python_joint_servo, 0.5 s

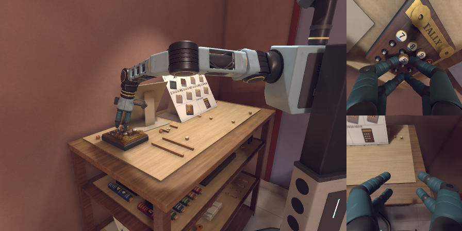R joints 104 84 -117 134 -124 30 -58, 481 -191 150, 65 46 -61, 58 -82 0, 49, tips 19 -32 131, 19 32 131, -19 32 131, -19 -32 131. L joints 59 107 -79 82 -91 65 150, 285 715 80, 4 25 -97, -99 14 0, 13, tips 19 13 131, 19 -16 130, -19 -5 130, -19 5 130. Torso joints 746. Base. Camera -587 682 418, 92 -21 -33, -23 -97 0
right.servo_j([1.815, 1.465, -2.050, 2.342, -2.160, 0.524, -1.020])
right.gripper.move(0.049)
right.move_thumb(0.019, -0.032, 0.131)
right.move_index(0.019, 0.032, 0.131)
right.move_middle(-0.019, 0.032, 0.131)
right.move_ring(-0.019, -0.032, 0.131)
left.servo_j([1.038, 1.875, -1.379, 1.433, -1.596, 1.142, 2.621])
left.gripper.move(0.013)
left.move_thumb(0.019, 0.013, 0.131)
left.move_index(0.019, -0.016, 0.130)
left.move_middle(-0.019, -0.005, 0.130)
left.move_ring(-0.019, 0.005, 0.130)
torso.move(0.746)
base.move(0.000, 0.000, 0.000)

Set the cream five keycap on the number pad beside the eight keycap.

right.servo_j([1.815, 1.464, -2.050, 2.341, -2.159, 0.524, -1.020])
right.gripper.move(0.048)
left.servo_j([1.034, 1.852, -1.380, 1.411, -1.599, 1.137, 2.611])
left.gripper.move(0.000)
left.move_thumb(0.019, 0.002, 0.126)
left.move_index(0.019, 0.004, 0.122)
left.move_middle(-0.019, 0.012, 0.121)
left.move_ring(-0.019, -0.011, 0.121)
